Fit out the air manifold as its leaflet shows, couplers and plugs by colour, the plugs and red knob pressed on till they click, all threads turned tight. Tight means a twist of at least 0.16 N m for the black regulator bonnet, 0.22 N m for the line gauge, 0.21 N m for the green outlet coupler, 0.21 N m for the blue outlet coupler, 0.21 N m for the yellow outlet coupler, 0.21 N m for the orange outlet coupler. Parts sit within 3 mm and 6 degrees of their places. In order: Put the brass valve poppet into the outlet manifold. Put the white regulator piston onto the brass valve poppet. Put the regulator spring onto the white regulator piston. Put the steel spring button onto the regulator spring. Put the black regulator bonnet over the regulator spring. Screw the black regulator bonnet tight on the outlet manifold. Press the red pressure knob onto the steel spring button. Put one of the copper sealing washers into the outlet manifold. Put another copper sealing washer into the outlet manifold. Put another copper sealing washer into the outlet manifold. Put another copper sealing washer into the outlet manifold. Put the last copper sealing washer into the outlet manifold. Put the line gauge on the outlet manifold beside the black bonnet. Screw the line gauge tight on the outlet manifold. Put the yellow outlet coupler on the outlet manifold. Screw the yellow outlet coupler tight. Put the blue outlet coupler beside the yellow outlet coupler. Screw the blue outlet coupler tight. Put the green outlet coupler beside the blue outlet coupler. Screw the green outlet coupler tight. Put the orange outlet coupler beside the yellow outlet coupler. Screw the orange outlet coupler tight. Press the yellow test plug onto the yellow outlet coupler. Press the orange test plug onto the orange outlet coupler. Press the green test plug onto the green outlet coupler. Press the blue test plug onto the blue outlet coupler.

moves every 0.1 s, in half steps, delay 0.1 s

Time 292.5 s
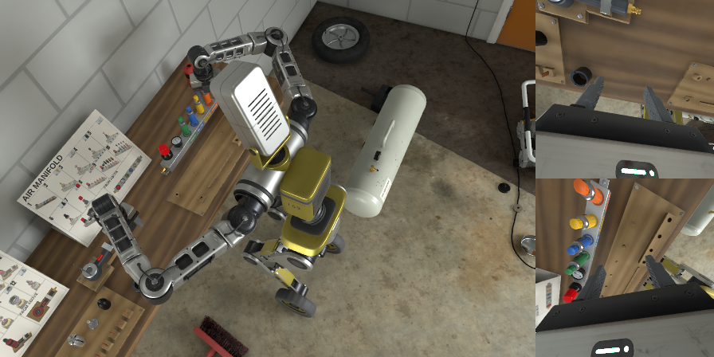C559 R414810523500600500599500515070e477774553 L351822392500600500546500589069e393778334

done
